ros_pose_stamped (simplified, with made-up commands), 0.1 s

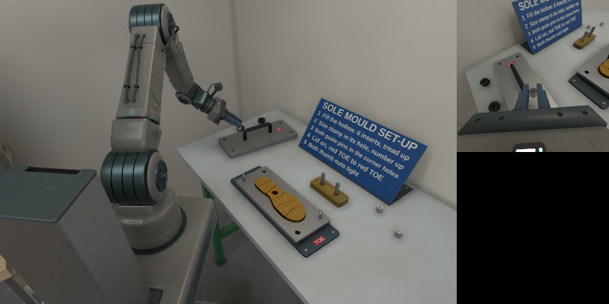R 602 -123 120, 10 -78 -62, -99 -13 0, 15. Base. Camera -366 -315 711, 78 20 -59, 18 -98 -9
pose: {position: {x: 0.6021, y: -0.1231, z: 0.1197}, orientation: {x: 0.676, y: -0.593, z: 0.329, w: 0.287}}
gripper: {position: 0.0154}
base: {forward: 0.0000, left: 0.0000, turn_left: 0.000}

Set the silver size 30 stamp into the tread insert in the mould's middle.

pose: {position: {x: 0.5515, y: -0.1506, z: 0.1196}, orientation: {x: 0.650, y: -0.622, z: 0.316, w: 0.301}}
gripper: {position: 0.0126}
base: {forward: -0.0001, left: 0.0000, turn_left: 0.000}
